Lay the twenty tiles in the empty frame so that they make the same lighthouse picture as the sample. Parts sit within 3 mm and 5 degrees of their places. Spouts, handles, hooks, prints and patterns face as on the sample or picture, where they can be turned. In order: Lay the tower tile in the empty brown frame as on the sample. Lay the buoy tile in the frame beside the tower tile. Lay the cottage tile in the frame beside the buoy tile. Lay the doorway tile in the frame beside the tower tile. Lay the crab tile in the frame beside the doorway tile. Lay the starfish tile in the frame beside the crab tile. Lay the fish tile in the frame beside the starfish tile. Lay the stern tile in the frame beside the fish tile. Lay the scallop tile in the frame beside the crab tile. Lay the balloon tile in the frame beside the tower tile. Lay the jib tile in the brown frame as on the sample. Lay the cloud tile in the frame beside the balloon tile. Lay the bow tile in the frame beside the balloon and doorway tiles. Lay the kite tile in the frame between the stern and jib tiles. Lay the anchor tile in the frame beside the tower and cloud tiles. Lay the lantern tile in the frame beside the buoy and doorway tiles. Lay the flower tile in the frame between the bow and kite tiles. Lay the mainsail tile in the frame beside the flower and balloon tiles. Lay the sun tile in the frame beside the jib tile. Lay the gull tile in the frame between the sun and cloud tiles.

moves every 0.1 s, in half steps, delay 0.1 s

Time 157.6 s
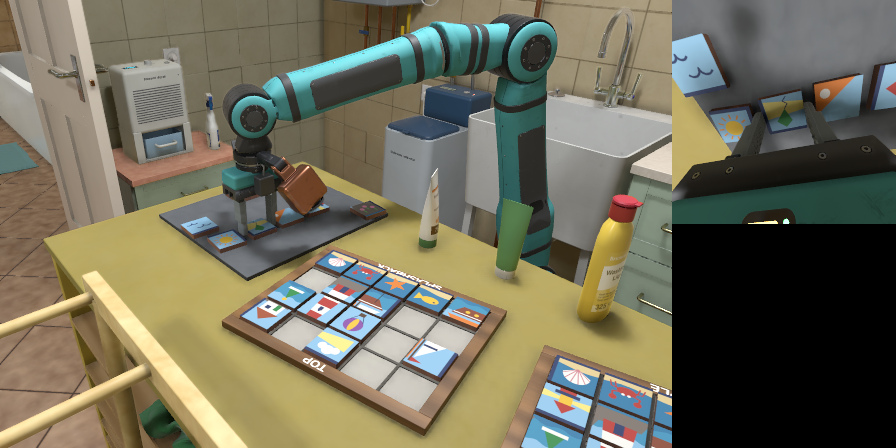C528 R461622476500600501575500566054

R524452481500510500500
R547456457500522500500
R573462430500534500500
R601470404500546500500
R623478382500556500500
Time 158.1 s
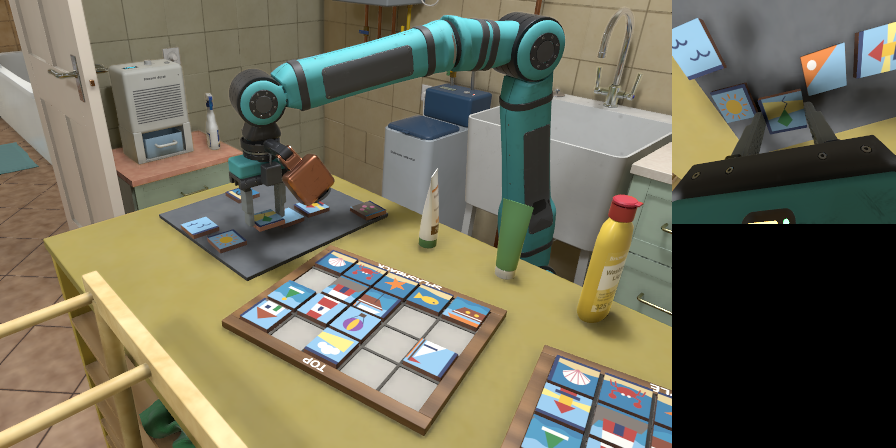C528 R469614468500600501584499554054

R636484369500562500500
R644490364497566501500
R645494362497568501500
R647496362497568501500
R645500362498568499500
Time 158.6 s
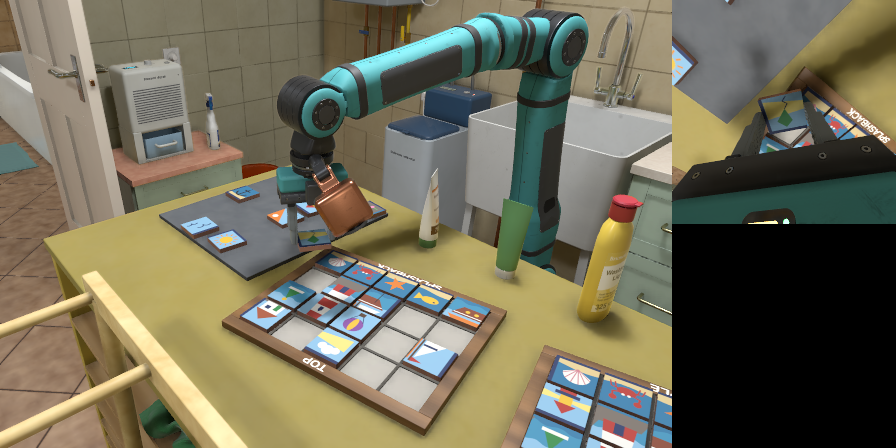C528 R492613446499600501598500520054

R646504360498568499500
R646508360498568499500
R646514360498568499500
R644520364498568499500
R641522369498564499500
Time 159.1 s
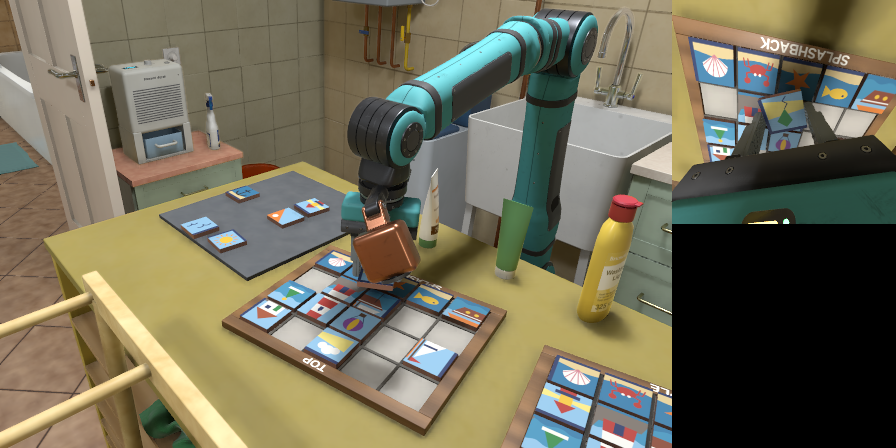C528 R519614419500600501597501476054

R625522382498558499500
R603520402498548499500
R573516430498534499500
R547512457498522499500
R524508479
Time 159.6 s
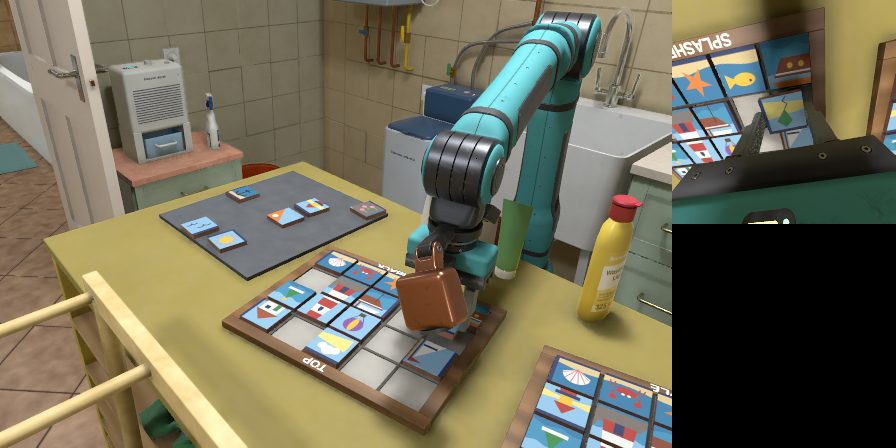C528 R539618400500600501584501445054

hold
hold
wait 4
R497498503
R496498505
hold
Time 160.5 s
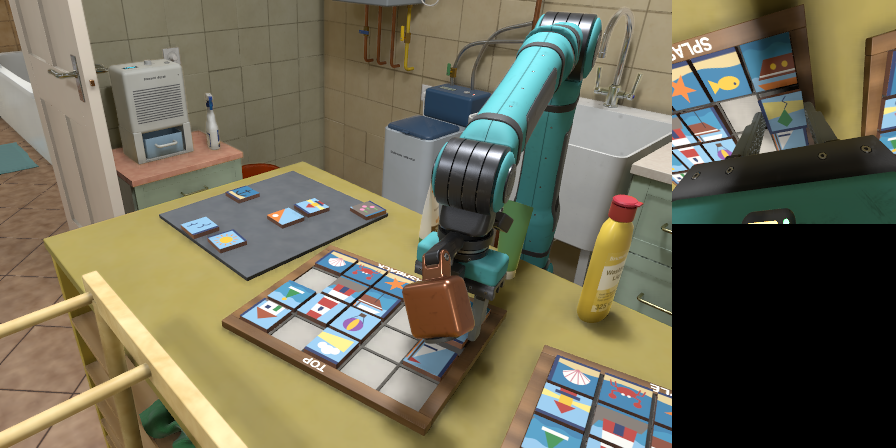C528 R541619398500600500582500443054

hold
R501496503
hold
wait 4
R501504503
R501510503501502498500
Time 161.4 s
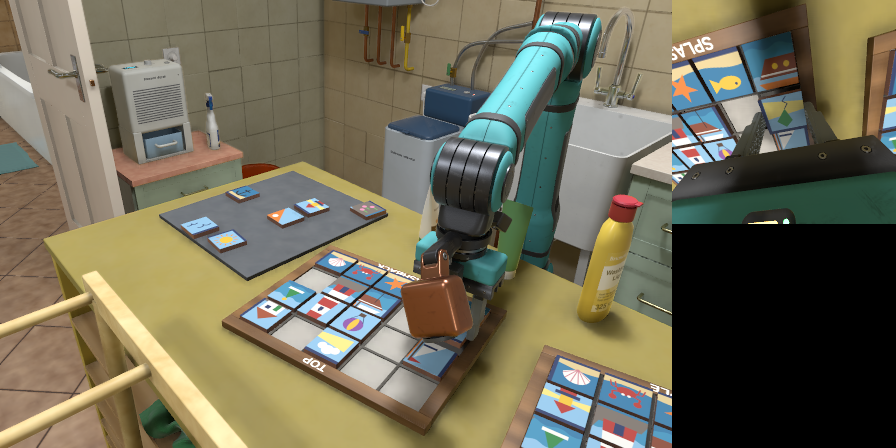C528 R541619398500600500582500443054

R501514503
R499514502
R499510502500500500500
R501506503
R501504503
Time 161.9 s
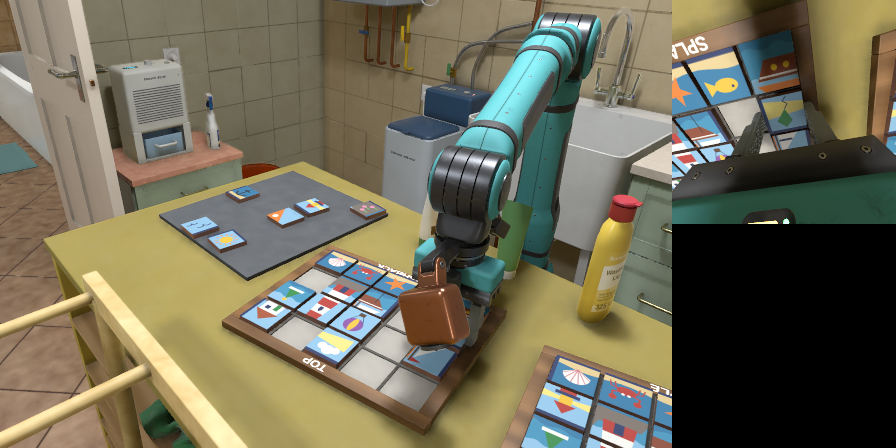C528 R541622398501600501581500442054

hold
hold
hold
R499498502500500500510
R499498502500500500509
hold
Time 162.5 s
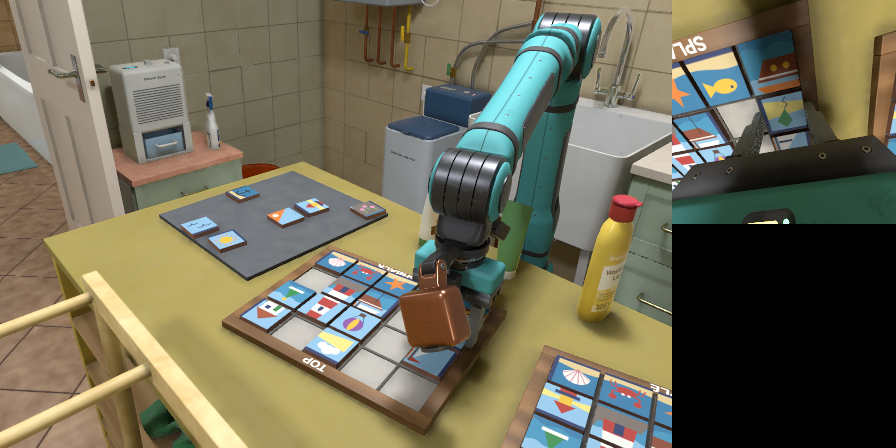C528 R541623398501600501582500442063

hold
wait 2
R501482503
R501466504
R494456511500496500500
R483454524500492500503
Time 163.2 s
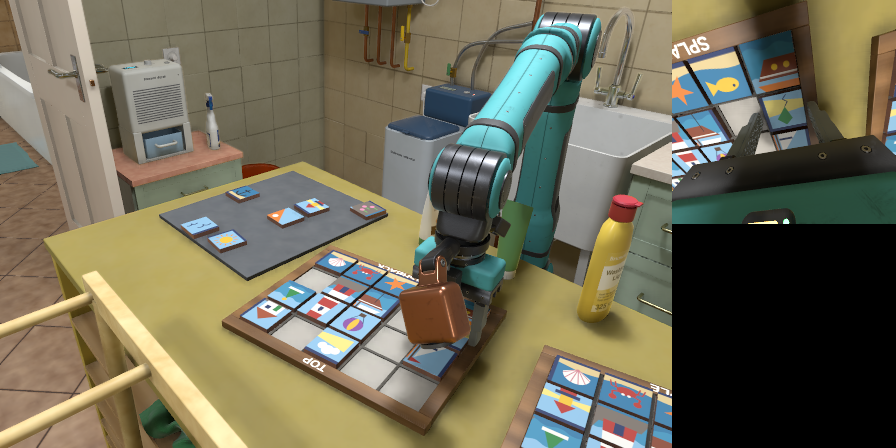C528 R541621398501600501582500442063

R462460548500484500500
R442466577498476499500
R417472607498466499500
R400478631498460499500
R389484644500454500500
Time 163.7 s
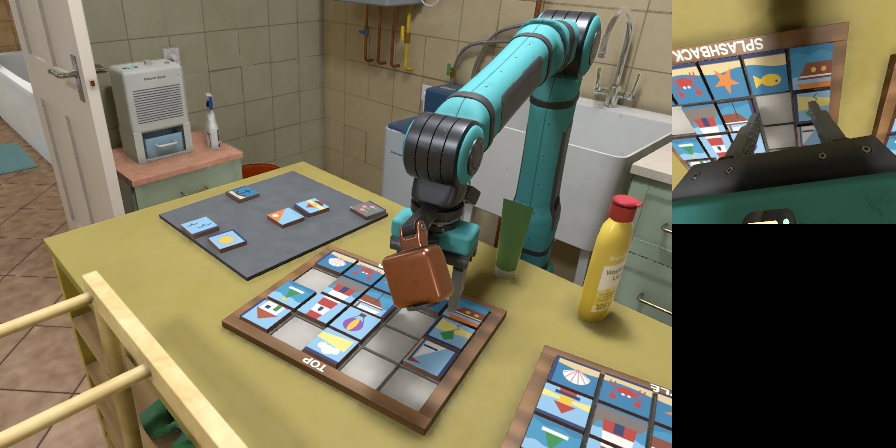C528 R532614409501600500589499453066

R383490650499452502500
R382494652501450503500
R381496654501450503500
R380498653501450503500
R380498653502452501500
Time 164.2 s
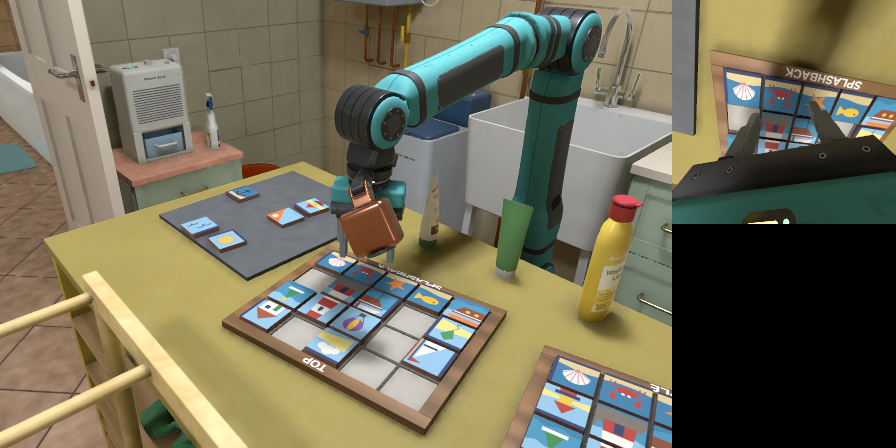C528 R508613440501600500599499486066

R379498655502452501500
R380498653502452501500
R380500653501450503500
R380500653501450503500
R380502653501450503500
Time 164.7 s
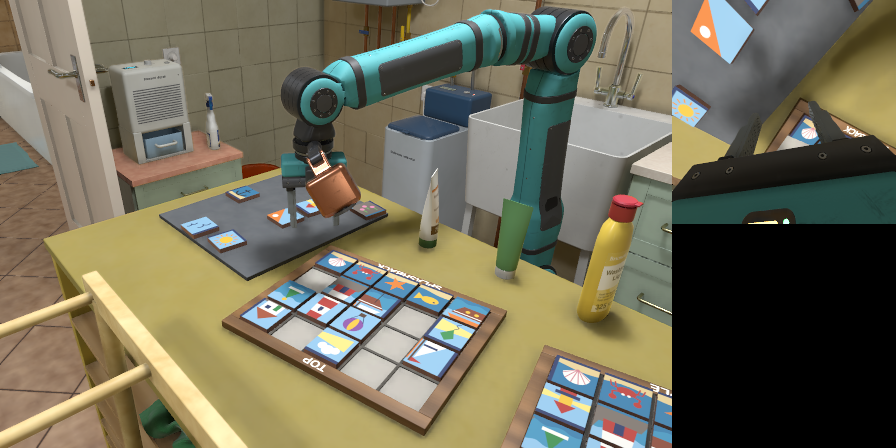C528 R485613468501600500598499518066

R381502654502450501500
R381508654502450501500
R380512653502452501500
R382514652501452503500
R384518646501454503500
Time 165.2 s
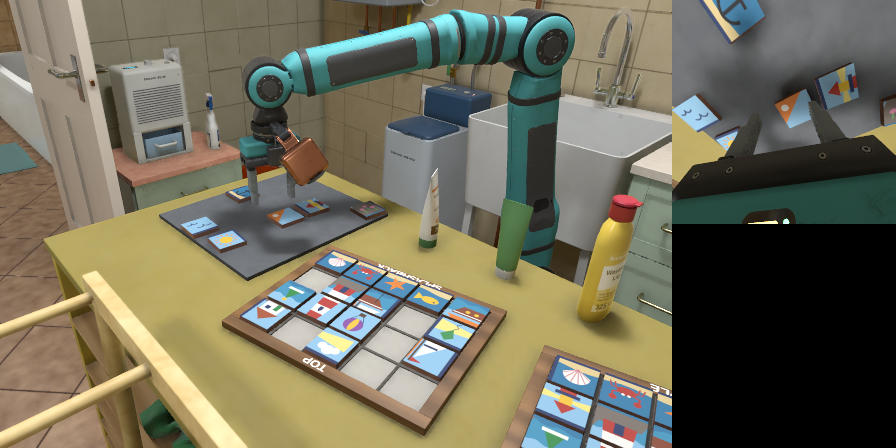C528 R465614493501600500589500546066

R398518630502458501500
R416518609502466501500
R442514575502476501500
R465510547502484501500
R483504524
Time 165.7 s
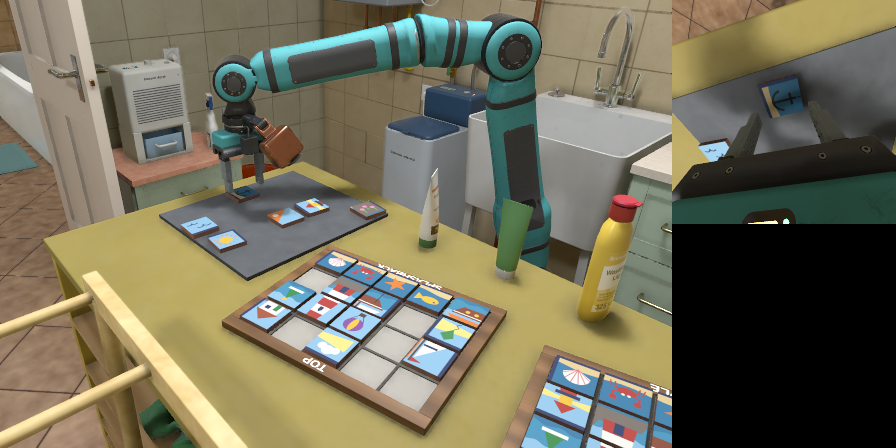C528 R448618515501600500576500565066

hold
hold
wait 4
R503498499
R505498498
hold
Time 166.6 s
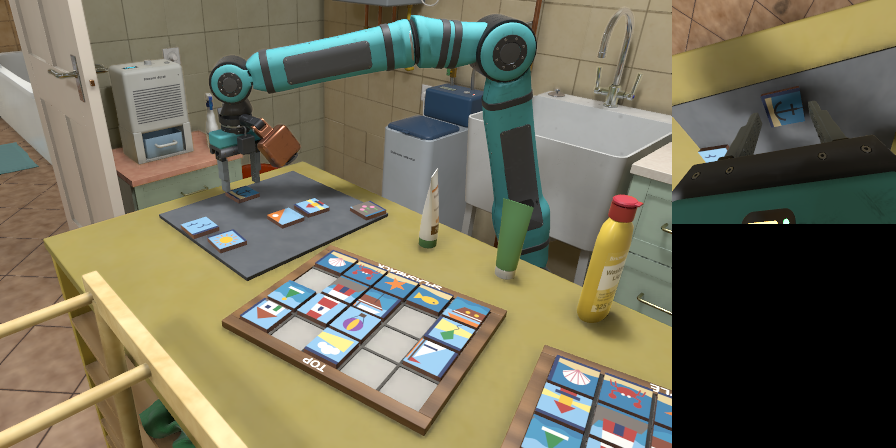C528 R447618517500600500574500567066

R505496498
hold
hold
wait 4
R502508501499502502500
R502518501
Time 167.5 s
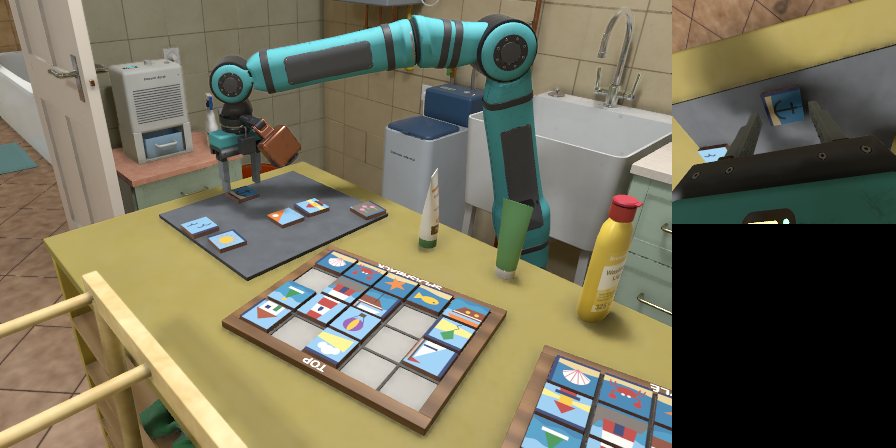C528 R447618517500600500574500567066

R502524501
R502522501
R502518501
R502512501
hold
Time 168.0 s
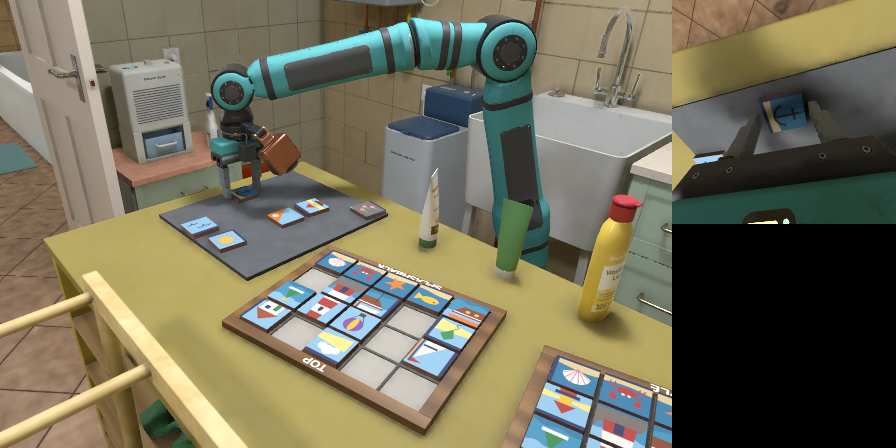C528 R447622517500600500574500567066

hold
hold
R503496499499500502480
hold
hold
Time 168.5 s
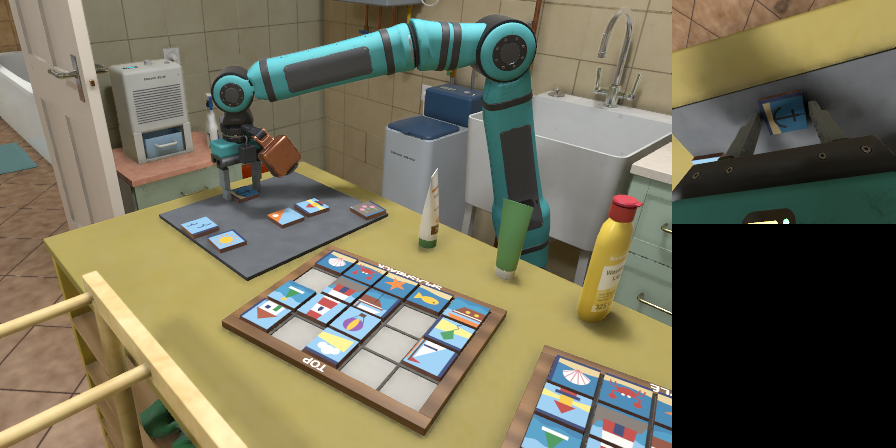C528 R447623517500600500574500567056

R503498499500500500500
hold
hold
R502480501
R504466499
R507454492500506500500
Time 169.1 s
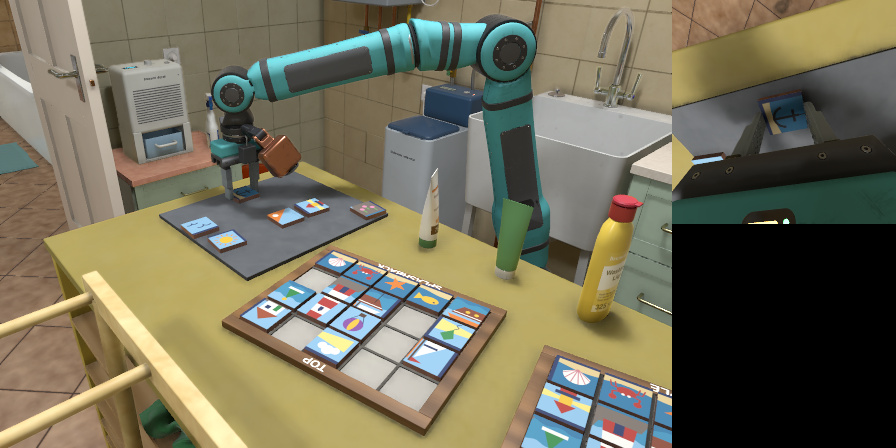C528 R447623517500600500574500567054

R512452479500516500500
R518458453500534500500
R527462427500552500500
R538468397502572501500
R546476374503588499500
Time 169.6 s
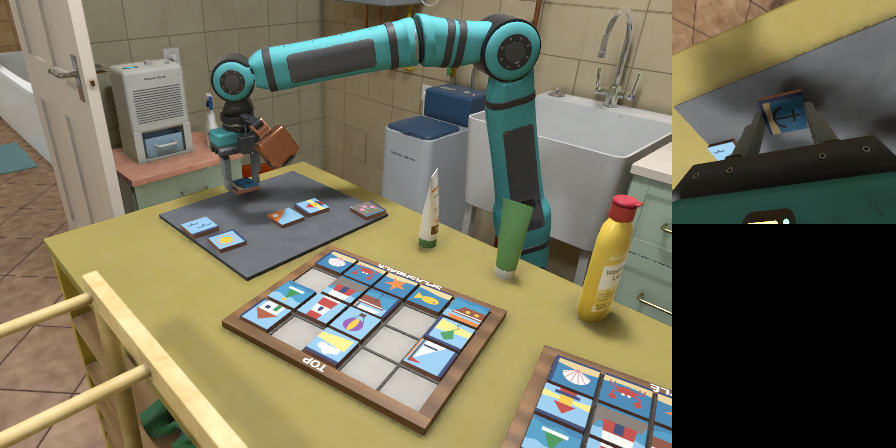C528 R448616512500600500583500556054

R550484361503598499500
R552490355503604499500
R553494353502606501500
R553496351502606501500
R554498349502606501500
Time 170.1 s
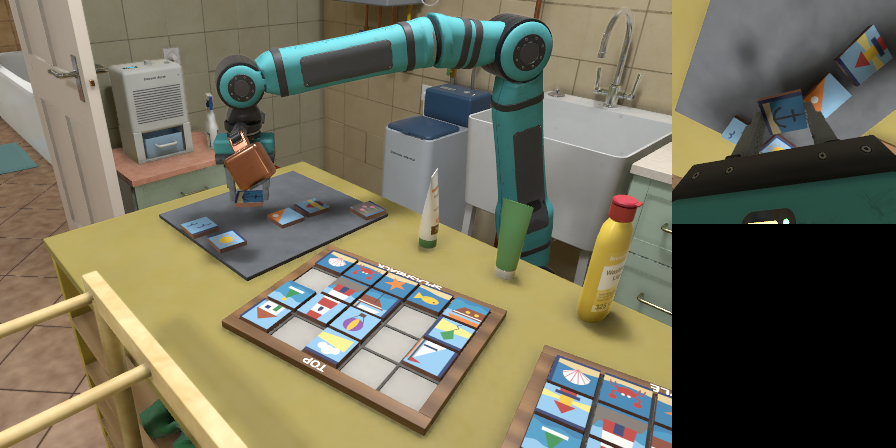C528 R457613487501600502600499498054

R554498349502606501500
R554498349502606501500
R554498349503606503500
R554496349503608503500
R554496349505608504500
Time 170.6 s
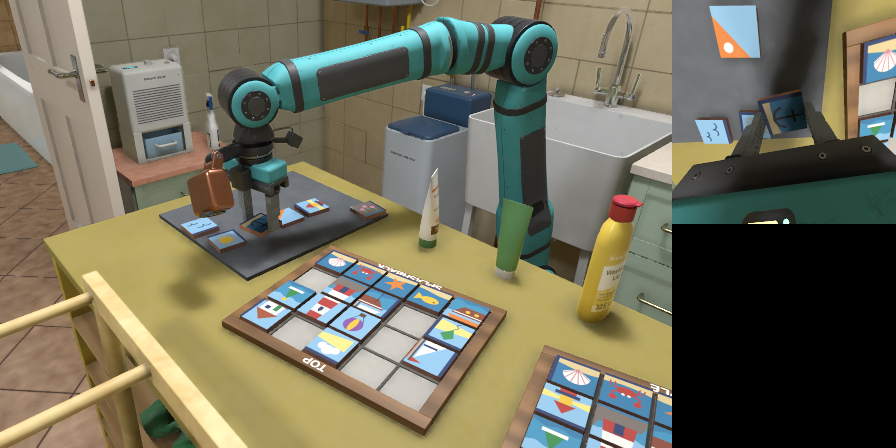C528 R466613459503600503576500435054

R554498349505608504500
R553504351506606502500
R553510351506606502500
R555512352505606504500
R553518353505606504500
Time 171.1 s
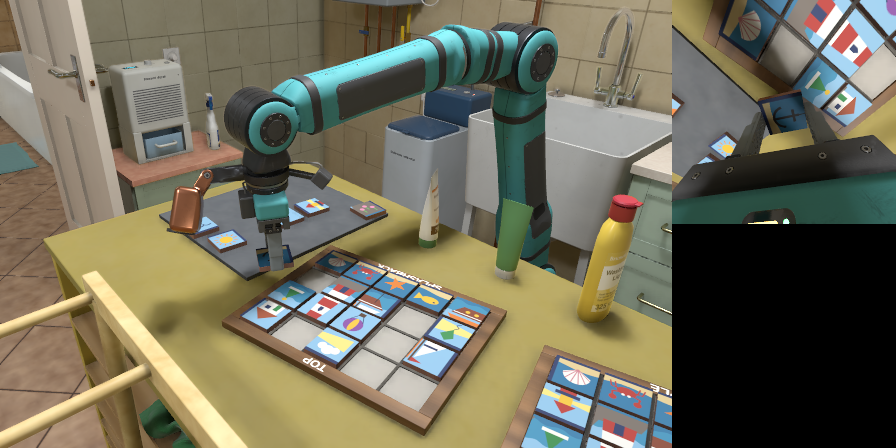C528 R477613428504600505510505401054

R551520359505602504500
R545522376505590504500
R538520397503576503500
R527516427503554503500
R518510453502534501500
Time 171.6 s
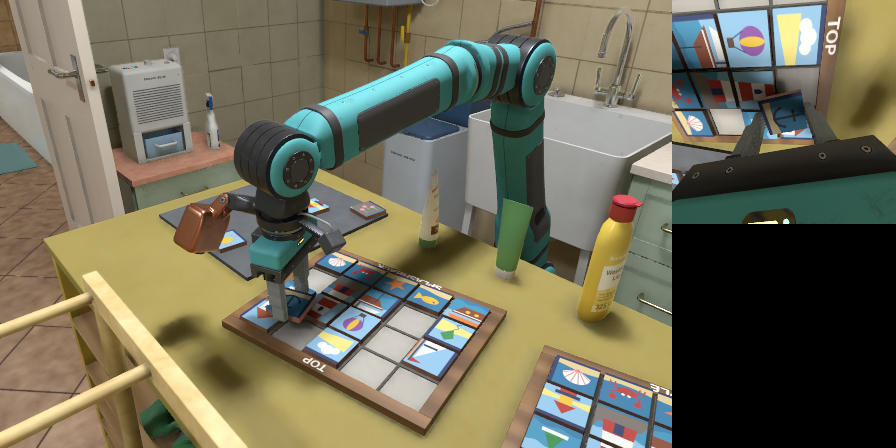C528 R484617405504600507455508411054

hold
R505502491
hold
hold
hold
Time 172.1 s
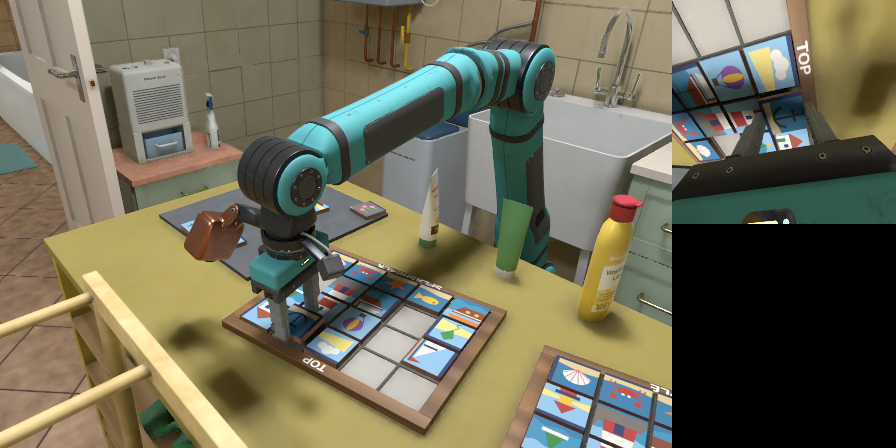C528 R487619399505600507442508419054

hold
hold
R499498504
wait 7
R503502503499502502500
R502508505
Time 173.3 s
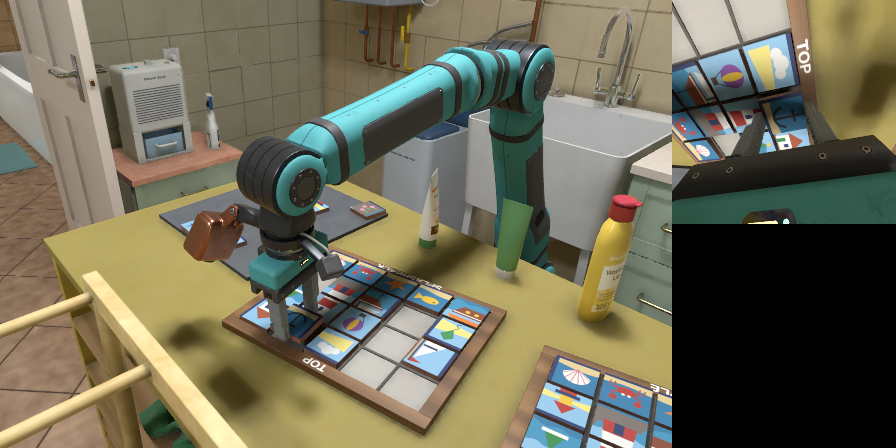C528 R486619399505600507442508419054

R502512505
R501512503
R500510500
R500506500
hold
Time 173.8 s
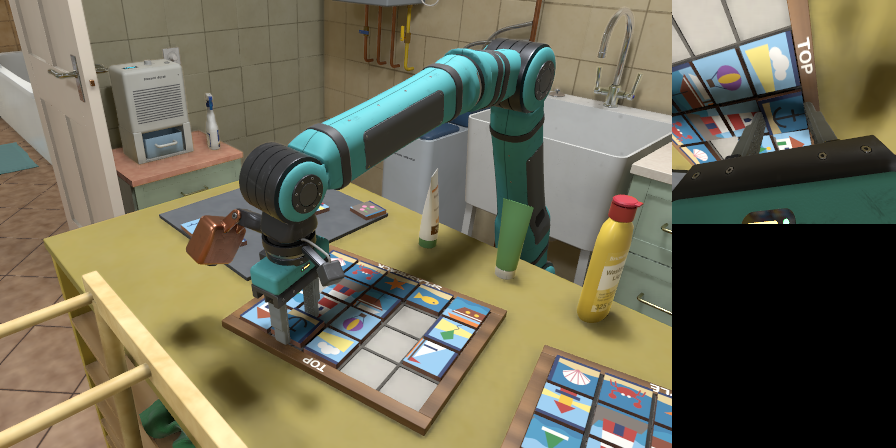C528 R486622399504600506442508419054

hold
hold
R502498501500500500510
R502498501500500500509
hold
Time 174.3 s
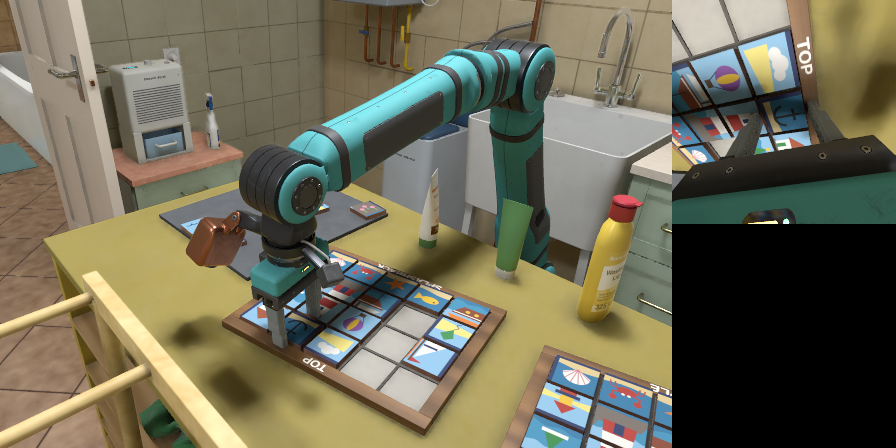C528 R486622399504600506442508419064

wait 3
R501482503
R501468504
R500458513498496499500
R501458528498490499503
R501462558498480499500
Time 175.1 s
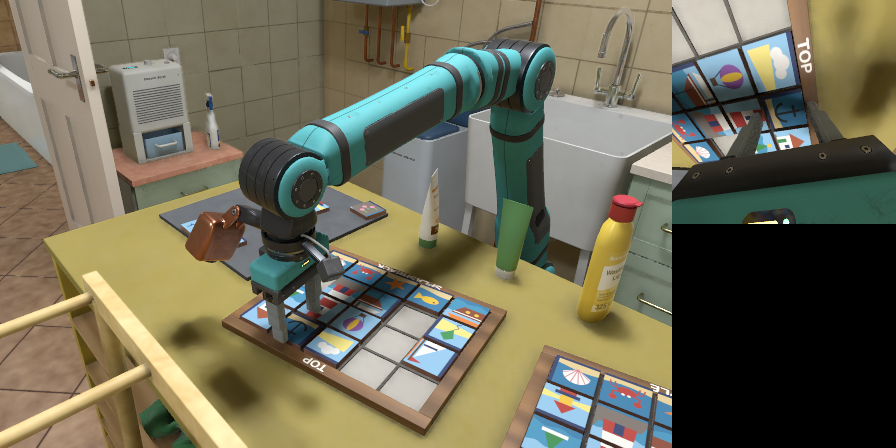C528 R486619400504600506442508419063

R503468590498468499500
R503472626496456499500
R500478652494446500500
R501486670494440500500
R500492678496438501500
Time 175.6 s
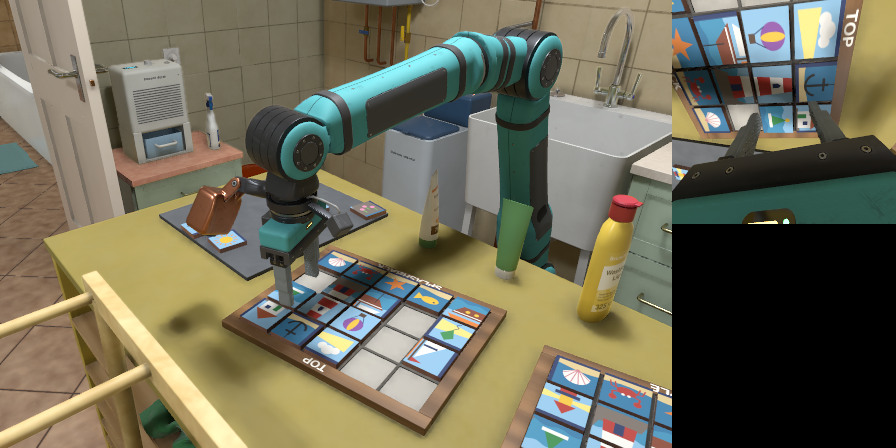C528 R487614416504600505460506409066

R501494682496436501500
R503496683496436501500
R503500683496434501500
R503502683497434501500
R503508681497434501500
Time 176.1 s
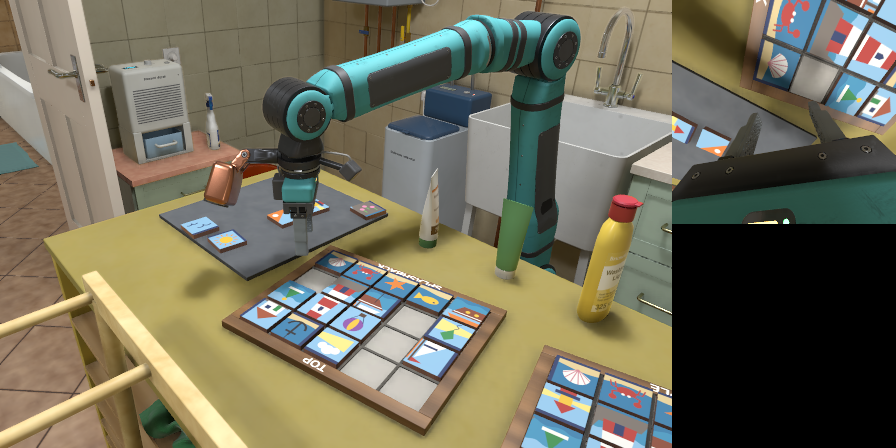C528 R486613453502600502504502400066

R501512680497436501500
R502514678497436501500
R502516672497438503500
R502516653497446503500
R504516628499454502500
